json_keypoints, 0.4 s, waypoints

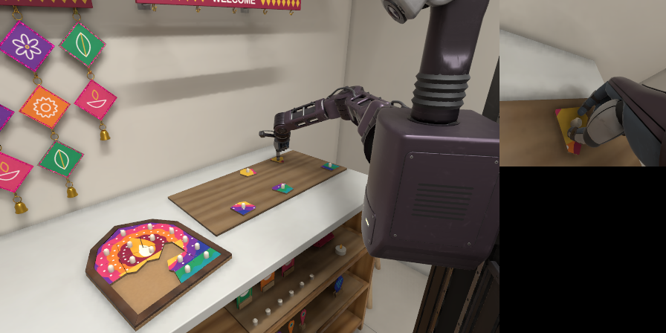R 384 -665 789, 1 -4 -100, 17 -98 5, 11, tips 13 23 105, 13 56 106, 6 36 62, -8 34 55, -18 33 50. Base. Camera 209 484 1255, 23 -89 -40, -97 -24 -3
{"arm": {"points": [382.6, -659.7, 909.2, 381.4, -649.8, 788.6, 386.6, -680.2, 790.0], "thumb": [12.8, 22.7, 104.7], "index": [13.0, 56.2, 105.6], "middle": [5.7, 36.4, 62.0], "ring": [-8.1, 33.5, 55.3], "little": [-18.0, 32.9, 50.1]}, "base": [0.0, 0.0, 0.000]}

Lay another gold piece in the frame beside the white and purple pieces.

{"arm": {"points": [382.4, -659.4, 908.4, 382.0, -653.4, 788.0, 386.1, -676.1, 789.0], "thumb": [12.8, 27.7, 104.7], "index": [13.0, 50.1, 105.6], "middle": [5.7, 36.4, 61.6], "ring": [-8.0, 33.8, 54.8], "little": [-17.8, 32.9, 50.2]}, "base": [0.2, 0.3, 0.000]}
